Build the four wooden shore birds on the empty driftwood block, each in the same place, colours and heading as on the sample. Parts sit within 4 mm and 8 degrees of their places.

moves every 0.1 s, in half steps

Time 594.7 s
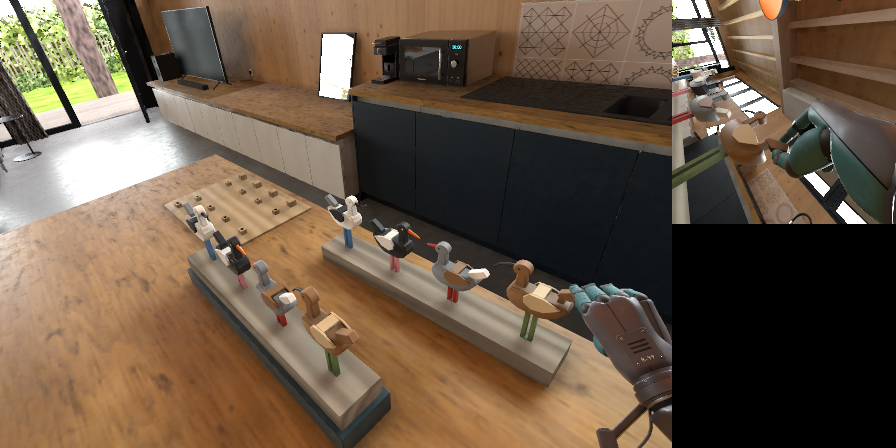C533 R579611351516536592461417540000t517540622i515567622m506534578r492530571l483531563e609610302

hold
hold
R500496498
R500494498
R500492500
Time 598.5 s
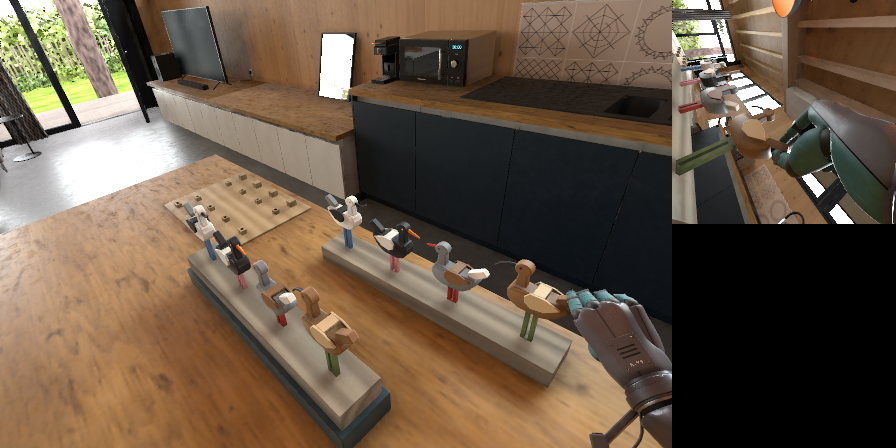C533 R579614351523537590456421543000t516540622i515567622m506534578r492530571l483531563e606611302

hold
hold
Rt500503499i500498500
Rt500501500i500501500r500499500l500499500
Rt500499500r500499500l500499500
R500500498r500501500l500501500
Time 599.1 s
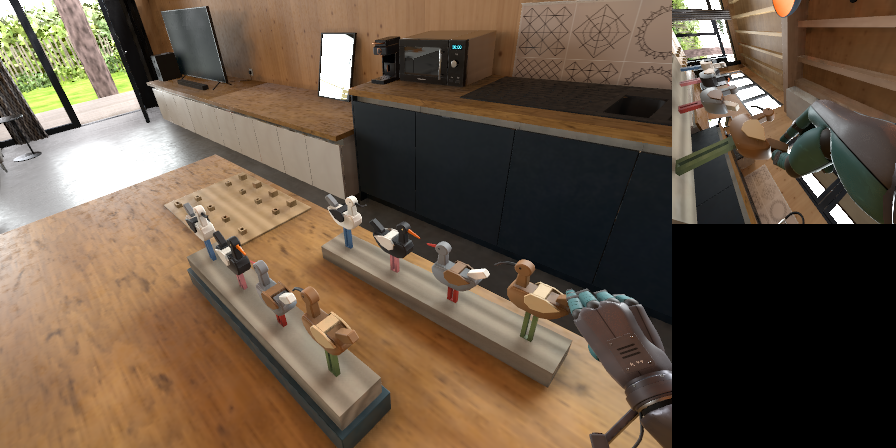C533 R579614351523537590456421543000t516539622i515568623m506534578r492529571l482530563e606611302

Rt500498500i500501500r500501500l500501500
hold
Rt500497500i500503500
Rt500497500i500503500m500500501r500500501l500500501
Rt500494500i500503500m500501503r500501503l500501502
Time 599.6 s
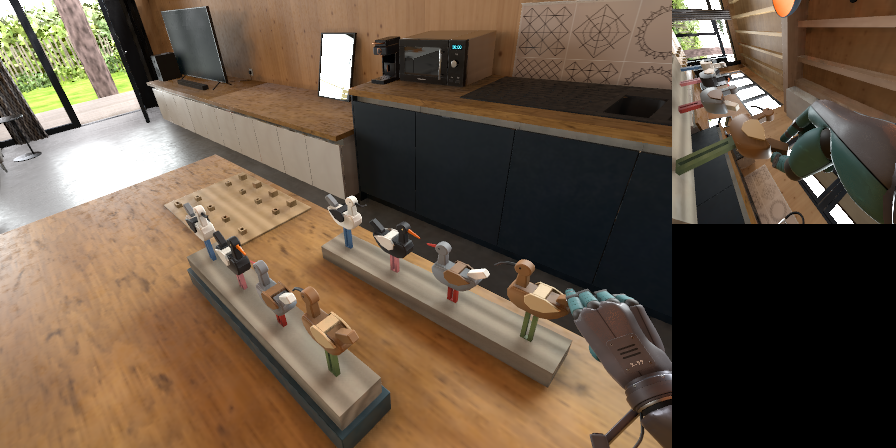C533 R579614351523537590456421543002t516536622i515571623m507534579r492530572l482531563e607611302

Rt499491500
R498498494m500501503r500501504l500501505
R497494486m500501503r500501504l500500505
R495490478i500499500m500501503
R492488471i500498501m500501503l500500503
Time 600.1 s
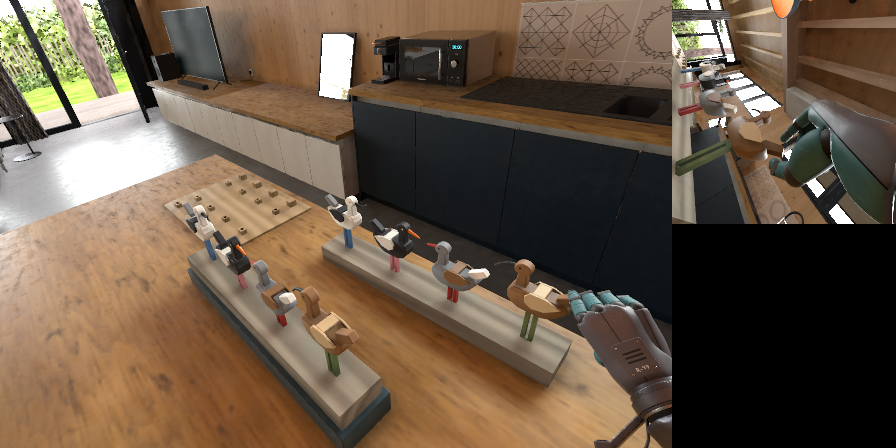C533 R579613348523537590456421543011t515527622i515572623m507535584r492531578l482532569e606610300

R489478459i500497501m500501503
R486464445i500497500
R484452435
R483446431m500500501
R484450437
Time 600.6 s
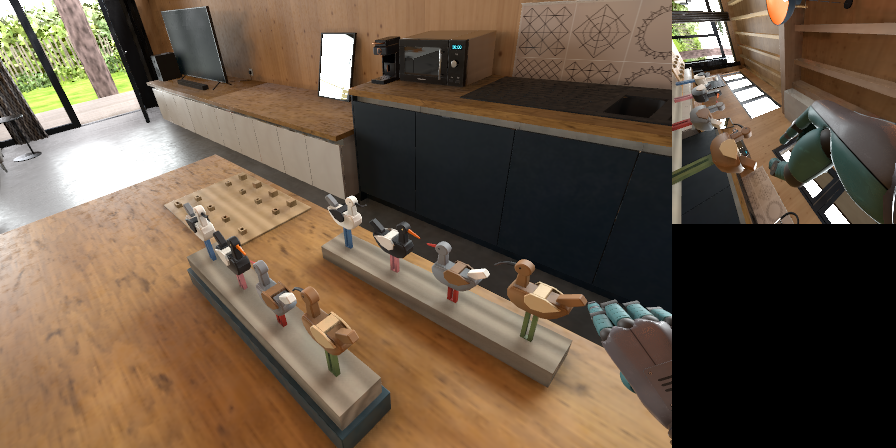C533 R575602333523537590456421543010t515527622i515568623m507536586r492532578l482532570e602601286

R487460449
R492472467
R497488486
R498498496
hold
